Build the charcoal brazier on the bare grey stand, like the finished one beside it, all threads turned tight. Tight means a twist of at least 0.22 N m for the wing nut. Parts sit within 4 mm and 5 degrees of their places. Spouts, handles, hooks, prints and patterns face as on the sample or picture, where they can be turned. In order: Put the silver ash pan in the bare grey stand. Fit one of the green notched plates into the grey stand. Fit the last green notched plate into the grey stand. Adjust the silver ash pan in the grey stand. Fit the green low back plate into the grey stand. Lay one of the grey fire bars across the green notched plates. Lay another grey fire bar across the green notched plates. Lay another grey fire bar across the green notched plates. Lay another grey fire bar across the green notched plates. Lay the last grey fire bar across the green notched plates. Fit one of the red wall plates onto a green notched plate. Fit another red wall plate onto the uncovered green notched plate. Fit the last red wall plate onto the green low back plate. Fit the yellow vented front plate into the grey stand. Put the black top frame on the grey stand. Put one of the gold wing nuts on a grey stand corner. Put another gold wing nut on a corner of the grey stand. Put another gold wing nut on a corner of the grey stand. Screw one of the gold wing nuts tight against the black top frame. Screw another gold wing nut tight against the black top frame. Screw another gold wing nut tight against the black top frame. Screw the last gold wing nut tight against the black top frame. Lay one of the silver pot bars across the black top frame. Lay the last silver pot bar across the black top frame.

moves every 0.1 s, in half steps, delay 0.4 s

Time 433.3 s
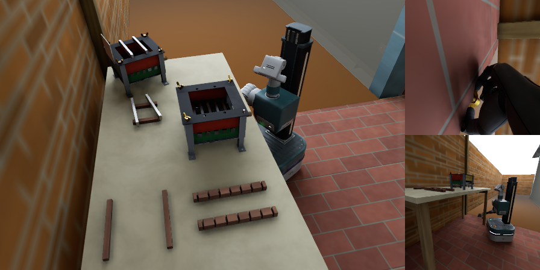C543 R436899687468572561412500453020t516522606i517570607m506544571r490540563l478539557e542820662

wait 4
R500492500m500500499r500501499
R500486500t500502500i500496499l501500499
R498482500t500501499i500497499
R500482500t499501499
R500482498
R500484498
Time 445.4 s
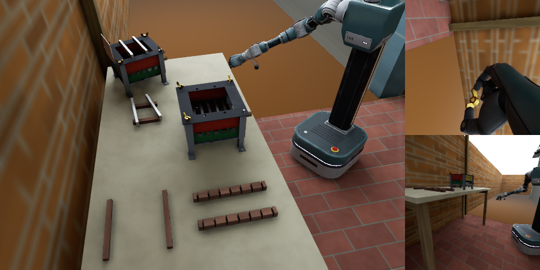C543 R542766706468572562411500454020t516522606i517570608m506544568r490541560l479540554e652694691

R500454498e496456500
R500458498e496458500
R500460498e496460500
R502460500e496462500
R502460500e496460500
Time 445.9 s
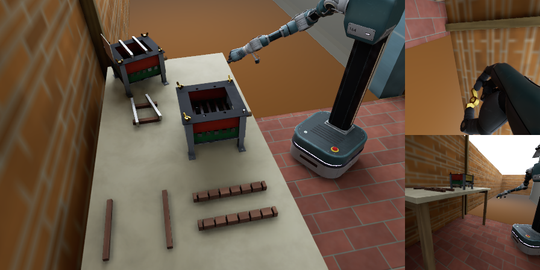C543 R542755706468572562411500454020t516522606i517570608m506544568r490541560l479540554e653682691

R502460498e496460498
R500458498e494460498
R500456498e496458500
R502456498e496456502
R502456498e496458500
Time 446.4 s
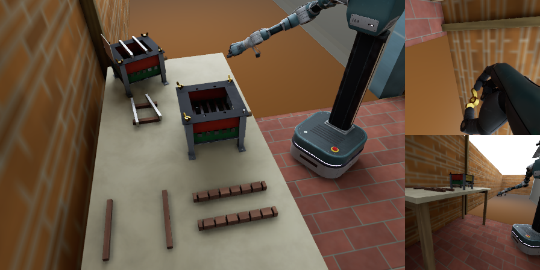C543 R542744706468572562411500454020t516522606i517570608m506544568r490541560l479540554e653672691

R502458498e494458498
R500456498e494456500
R500456500e494456500
R502456500e496456500
R502458498e496458500
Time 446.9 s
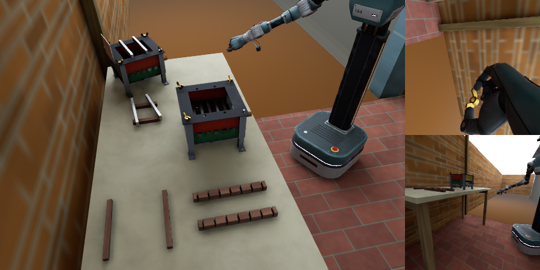C543 R542733706468572562411500454020t516522606i517570608m506544568r490541560l479540554e653661691

R502460498e496460500
R500460498e494460500
R500458498e496458500
R502456498e496458500
R502456498e496456500
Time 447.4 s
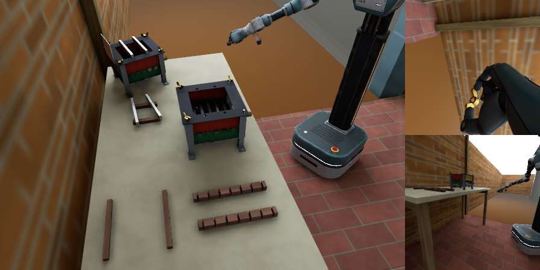C543 R542721706468572562411500454020t516522606i517570608m506544568r490541560l479540554e653649691

R502456498e494456500
R500456498e494456500
R502458498e494458500
R502458498e494458500
R502456500e496458500
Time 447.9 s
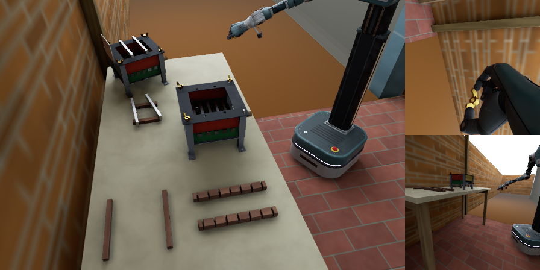C543 R542710706468572562411500454020t516522606i517570608m506544568r490541560l479540554e653638691

R500456498e494458500
R502458498e494460500
R502458498e494458500
R502460498e494460498
R500464498e492462495
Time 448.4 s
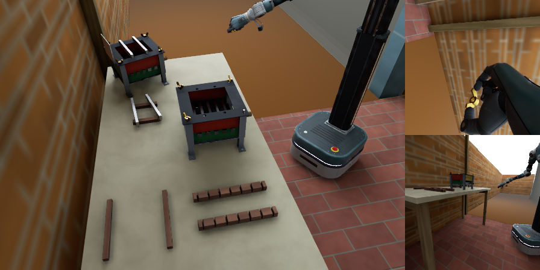C543 R542699706468572562411500454020t516522606i517570608m506544568r490541560l479540554e653627691

R500472498e493468493
R502478498e492476495
R502486498e494484500
R502492498e494492502
hold
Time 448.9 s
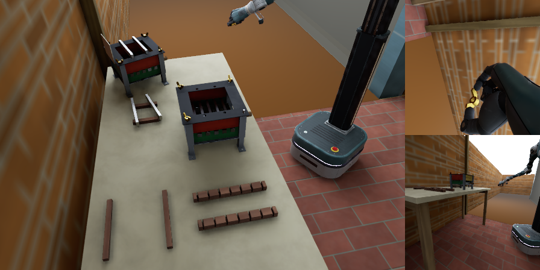C543 R542689706468572562411500454020t516522606i517570608m506544568r490541560l479540554e653616690

R500496498
hold
hold
hold
B502501500
B507502499
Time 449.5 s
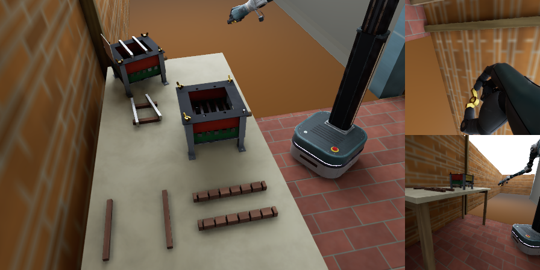C543 R542686706468572562411500454020t516522606i517570608m506544568r490541560l479540554e652613690

B513505498
B519508497
B525510497
B531512496
B536514495
B540516494
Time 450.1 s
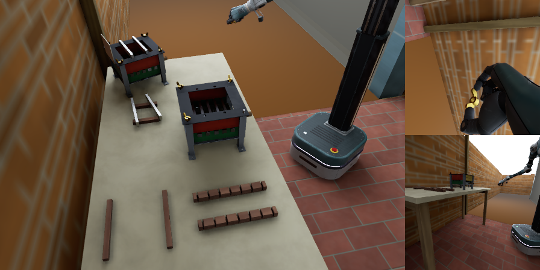C543 R540686704468572562411500455020t516522606i517570608m506544568r490541560l479540554e651613688

B544518493
B549519493
B553521492
B556522492
B559523491
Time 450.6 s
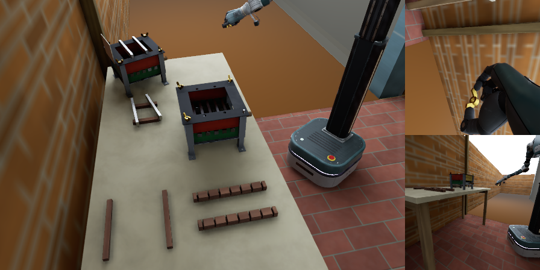C543 R532686689469572562410500456020t516522606i517570608m506544568r490541560l479540554e643613673

B562524491
B563525490
B564526490
B565526491
B566526491
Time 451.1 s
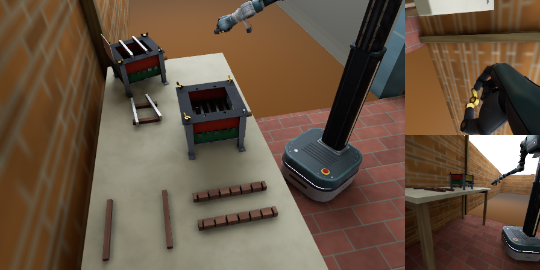C543 R519685667471572563409500459020t516522606i517570608m506544568r490541560l479540554e630613647

B565525490
B564525490
B562525491
B560524491
B558523491
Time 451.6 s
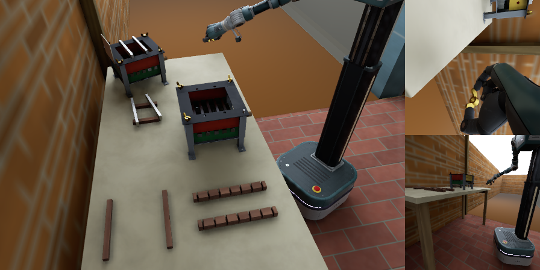C543 R503686640474572564407500462020t516522606i517570608m506544568r490541560l479540554e613613617

B555521492
B551520493
B547519493
B543517493
B538515494
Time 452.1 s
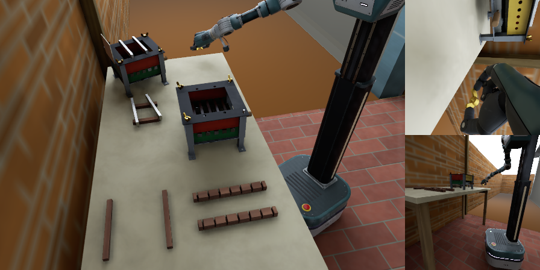C543 R486686617476572565406500466020t516522606i517570608m506544568r490541560l479540554e596613590

B533513495
B528511496
B522509497
B516506498
B510504499
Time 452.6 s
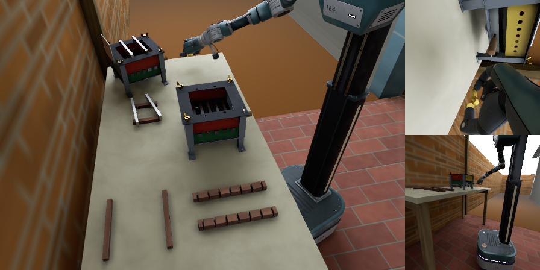C543 R474686600478572566405500468020t516522606i517570608m506544568r490541560l479540554e582613569

hold
hold
hold
R509498483490500497500
R515500465480500494500
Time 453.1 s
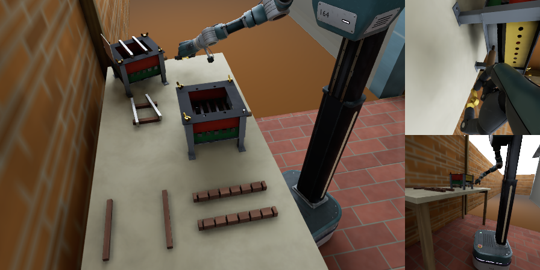C543 R469686593478572566405500469020t516522606i517570608m506544568r490541560l479540554e576613561

R522502454475498492500
R526504446469498489500
R529504442465500487500
R527504442465500487500
R527504442465498487500
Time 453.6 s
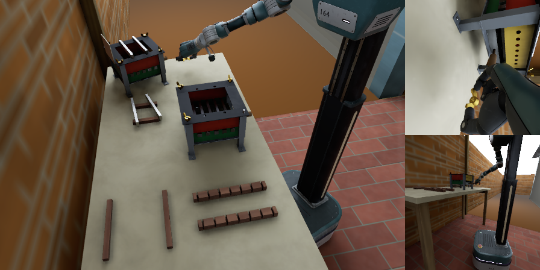C543 R471686589480578559405499469020t516522606i517570608m506544568r490541560l479540554e576609563

R527504442465500487500
R527504442465500487500
R529506442465498487500t499501499
R529506442465498487500
R529508440465500487500t499502499
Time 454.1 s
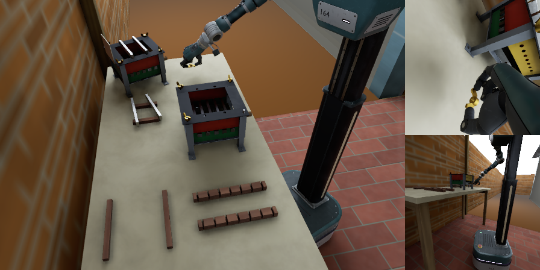C543 R478688573489594532405500467020t516522606i517570608m506544568r490541560l479540554e573594572

R529508442465502487500i501497499m500500499
R529504444465500487500
R527500444465500487500
R531502442465498487500m500500501
R535506443465498487500
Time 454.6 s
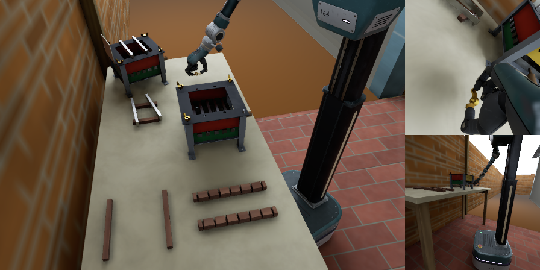C543 R485691557500600500406500467020t515522606i517570608m506544568r490541560l479540554e554575574

R535508443465500487500
R531508442465500487500
R527506442467498487500
R522504452473498490500
R517504465481500492500
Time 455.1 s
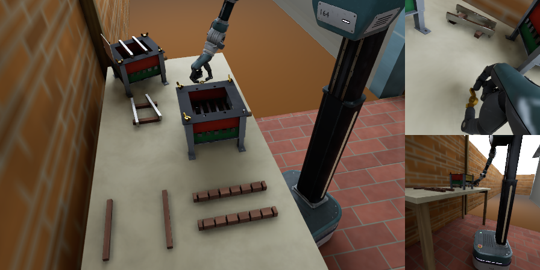C543 R492692541511594468406499466019t515522606i517570608m506544568r490541560l479540554e543573570

R512502481
R504500494496500498500
R502498498
hold
Rt501501500l500500501
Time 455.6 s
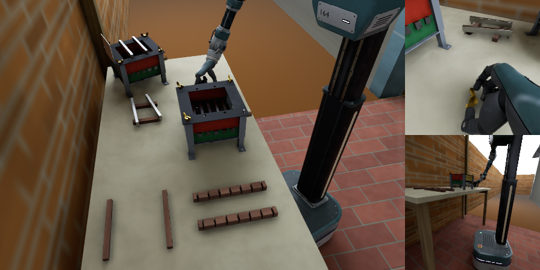C543 R498694528520582447406500465019t515522606i517570608m506544568r490541560l479540554e545582569

R502504500
R502510500
R502512498
R500510498
hold
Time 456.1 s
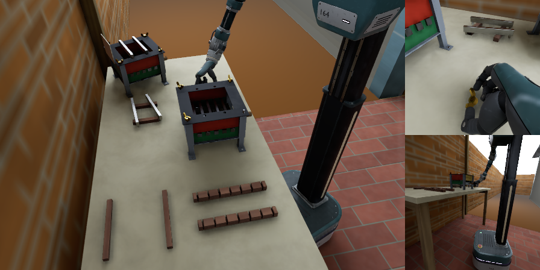C543 R498694528520582446406500465019t516522607i517570608m506544568r490542560l479540555e545583569

hold
R502498498
hold
hold
hold
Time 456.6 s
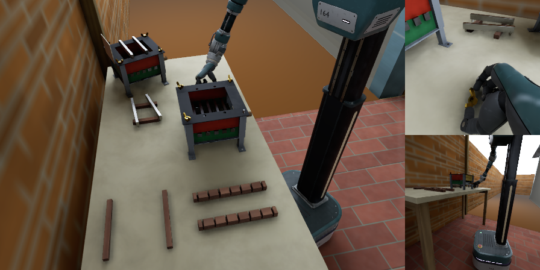C543 R498697528520582446406500465019t516522607i517570608m506544568r490542560l479540555e546586568

hold
R502498496
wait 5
R500498500t500501499i500498500r500500501
R500498502m500500501
R500498504
R500500504t500500499m500500501r500499501l500499501
R502500504m500500501
R502498504
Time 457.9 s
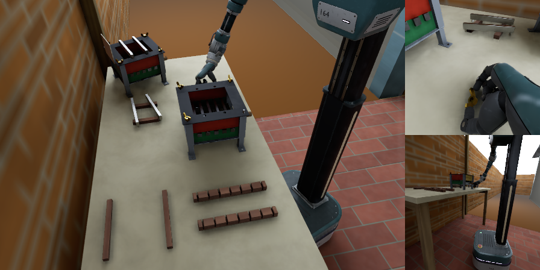C543 R498697528520582446406500465019t516522607i517570608m506544568r490542561l479540555e546586568

R500498504m500500501r500500501
Rl501500501
R502500500
Rm500500501
hold
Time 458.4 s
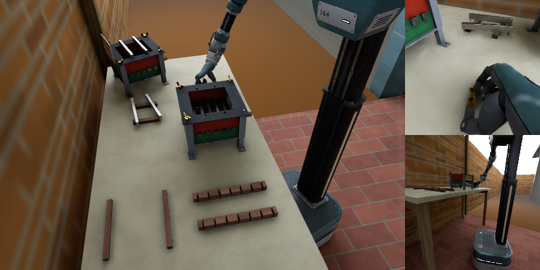C543 R498697529520582446406500465019t517522606i517569608m506544570r490541562l478539556e546586568

hold
Ri500499500
Ri500499500m500500499
Rt500499500i500501500
Rt500498500i500502500
Rt500497500i500503500
Rt499494502i499508499m500500502r500500502l500500501
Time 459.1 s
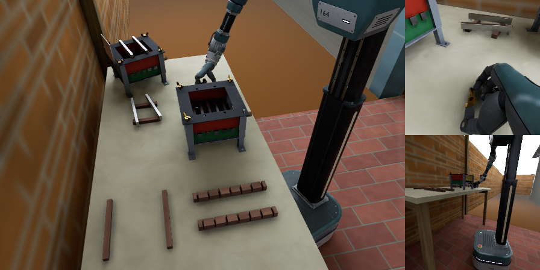C543 R497697530520582446406500465019t517522606i517569608m506544571r491541563l479539557e546586568

Rt499496501m500500503l500500502
Rm500500503
Rm500500502r500500502
Rl500500501
Rm500500501
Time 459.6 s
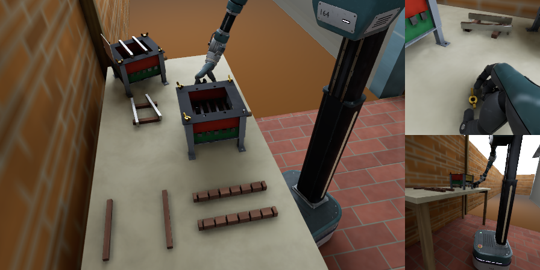C543 R497697530520582446406500465027t516517607i517575608m506544571r491541564l479539558e546586568

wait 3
R502480498502500502500
R502462498504502502500
R502466498514502505500
R504482496523500510500
R506490495529500512500
R507490493529500510500
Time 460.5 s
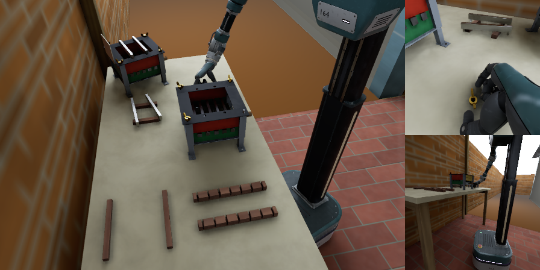C543 R497696530520582447406500465029t516516607i516578607m506544574r491541566l479539560e546585568

R506492495523500508500
R506494496517498507500
hold
hold
hold
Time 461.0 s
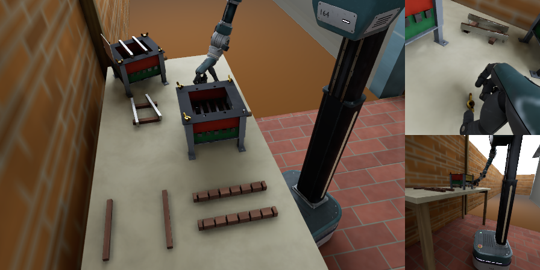C543 R497691530513592464406500466029t516516607i516578607m506544574r491541566l479539560e544573570

hold
R504476498
R504454498e413424461
R507446493500500498500e360404422
R498438496e383412414
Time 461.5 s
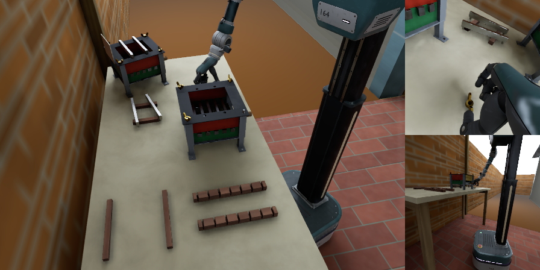C543 R498691530510595471406499465029t516516607i516578607m506544574r491541566l479539560e546572571

R500434496e435428441
R502418500500502500500e471420462
R506404500e485406463
R504396500
R502394498500500500500
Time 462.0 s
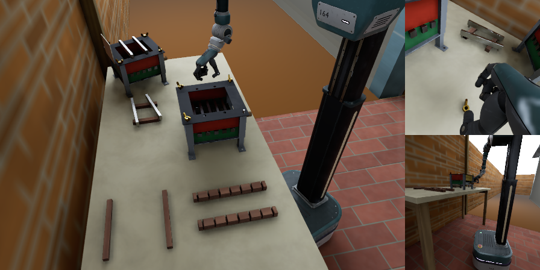C543 R498678529510595472406500465029t516516607i516578607m506544574r491541566l479539560e524555558

R502394496
R502396496e499412436
R502400498e503420434
R504406496e518426447
R504422496e534438477
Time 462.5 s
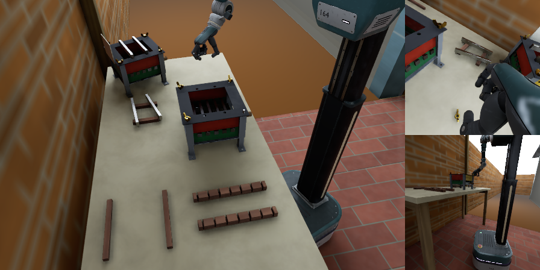C543 R498652530509596472406499466029t516516607i516578607m506544574r491541566l479539560e518530545

R504444498e538454497
R504470500e526476504
Re510494505
R500498498
hold
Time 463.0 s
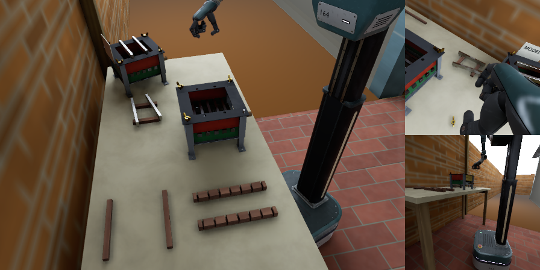C543 R498629529510596472406499466029t516516607i516578607m506544574r491541566l479539560e522508531

hold
R504498496
R506500495500496500500
R509502489500490502500
R513502483500484502500
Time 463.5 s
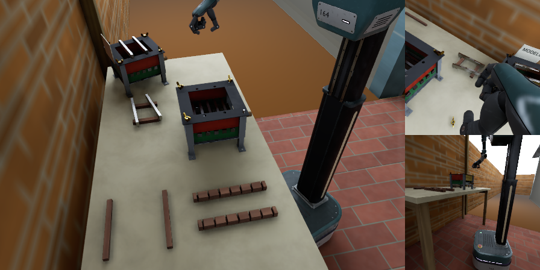C543 R498625530510595472406500465029t516516607i516578607m506544574r491541566l479539560e526504531

R518502477498478504500
R520504474498472504500e503508516
R525504468498466506500e504510520
R529504464497460508500e503510518
R531504462495456510500e501512518
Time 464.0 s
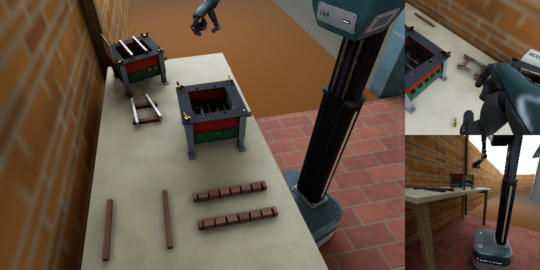C543 R499626527512595473410499457029t516516607i516578607m506544574r491541566l479539560e526504531

R533504461495450512500e503514518
R539502459493444515500e502514520
R543500459492440519500e502516520
R545500460490436521500e504516522
R545500462488432523500e504518524
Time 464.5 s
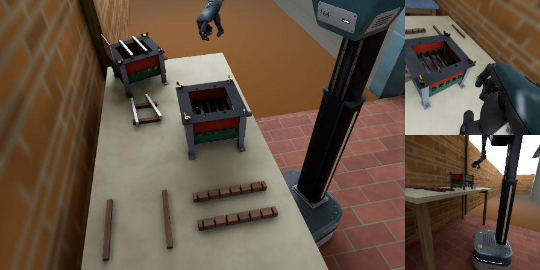C543 R506627518514596475431492428029t516516607i516578607m506544574r491541566l479539560e527506535

R547500464486430527500e504520524
R547500468483426531500e504520526
R546500474481424535500e504522526
R546502480479422538500e504522526
R543504483477418540500e504524526
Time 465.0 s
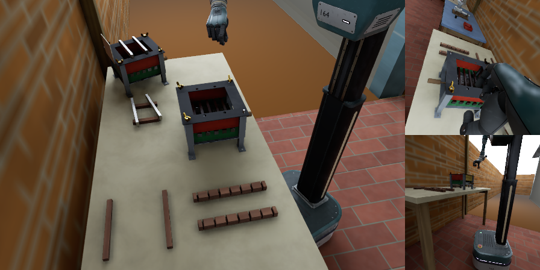C543 R517628508510596475486476404029t516516607i516578607m506544574r491541566l479539560e529509540

R537504487474416544500e504526524
R531506492472416546500e506526525
R526508496472416546500e506528525
R520512502470414548500e506528525
R512514505470412548500e504528522
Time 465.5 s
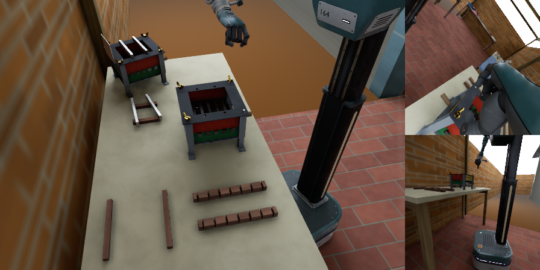C543 R528629501500592461562469428029t516516607i516578607m506544574r491541566l479539560e530514547

R502516506470412550500e504530522
R491518507470412550500e504530522
R483520509472412550500e504530520
R473520510476414550500e505526516
R465518509478414548500e505528516
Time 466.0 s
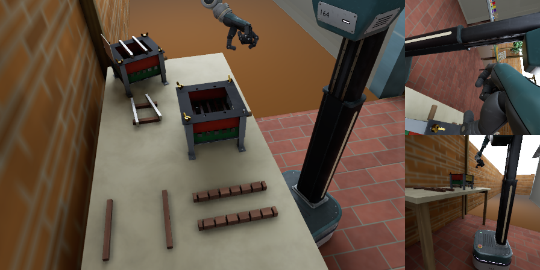C543 R532631500504578437600498503029t516516607i516578607m506544574r491541566l479539560e532521554

R455516506480416547500e505532518
R448514504484418547500e503530516
R440510503488420547500e503528514
R434506499490424547500e503526510
R430500496494426546500e503526510
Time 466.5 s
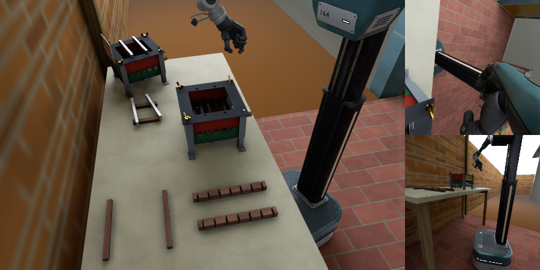C543 R526636503527567431558546568029t516516607i516578607m506544574r491541566l479539560e533528559

R428494496500430544500e503524512
R428490494502436544500e501522508
R430486492505442543500e502520506
R434482493509446539500e502520506
R436478493511452537500e502520506
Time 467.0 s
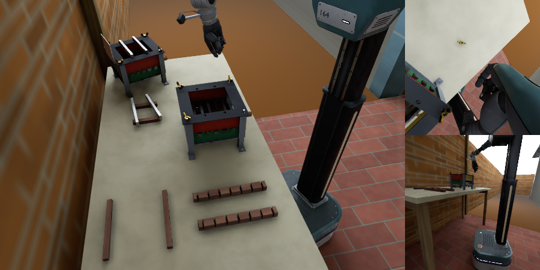C543 R508638504542577451478561576029t516516607i516578607m506544574r491541566l479539560e534536562

R440476493511458535500e503518508
R446474494513462533500e500516502
R452472494514468529500e500514502
R456472492512472527500e502512504
R460472495512476525500
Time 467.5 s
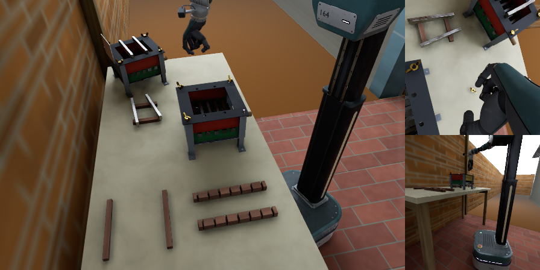C543 R489634503530592476425538554029t516516607i516578607m506544574r491541566l479539560e534543564

R468476495510480521500
R474480494509484517500
R480482494507488515500
R486486495507492513500
R492488495505494508500
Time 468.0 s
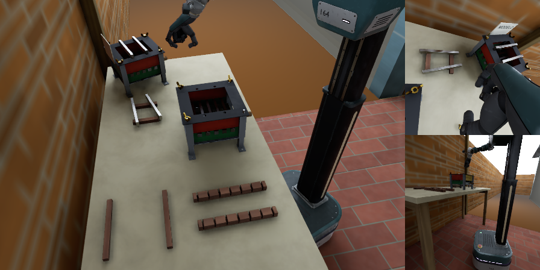C543 R475627503510599494406512533029t516516607i516578607m506544574r491541566l479539560e534547565

R498494498
hold
R502498498
hold
hold
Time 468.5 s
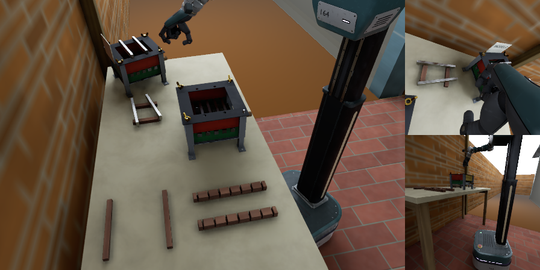C543 R470623503500600500403500525029t516516607i516578607m506544574r491541566l479539560e534549565

B498499500
B489496500
B474492501
B460487502
B450484502
B446483501
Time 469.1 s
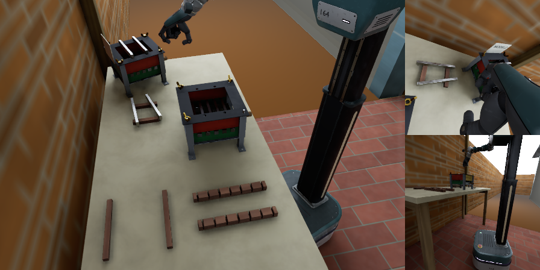C543 R470623503500600500403500525029t516516607i516578607m506544574r491541566l479539560e534549566

B447483501
B453484502
B463487502
B476492501
B490497500
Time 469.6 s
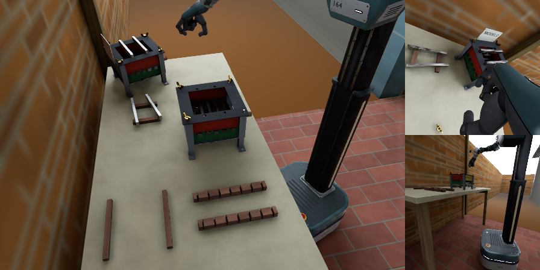C543 R488623521500600500403500525029t516516607i516578607m506544574r491541566l479539560e548547581

hold
hold
hold
hold
hold
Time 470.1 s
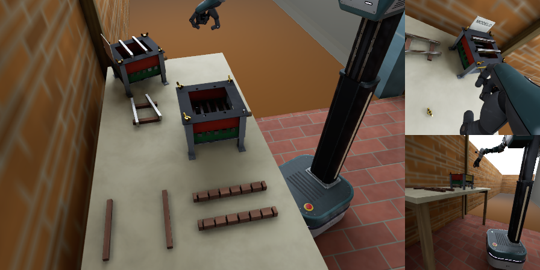C543 R498623533500600500403500524029t516516607i516578607m506544574r491541566l479539560e560550595

hold
hold
hold
Rt501502499i500498500
Rt501508499i500492500
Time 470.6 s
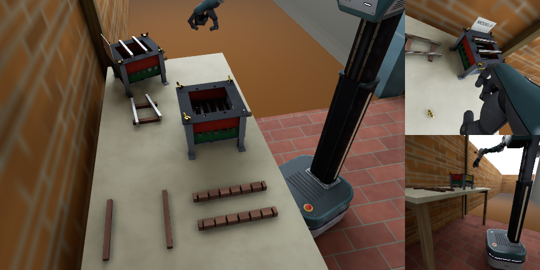C543 R497623532500600500403500524029t516516607i516578607m506544574r491541566l479539560e560549595

Rt501506500i500497500
Rt500503500i500498500m500500499r499500499l500500499
Ri500497500m501500500r499500500l501500500
Rt500501500i500495500l501500500
Ri501495500m500500501l500500501
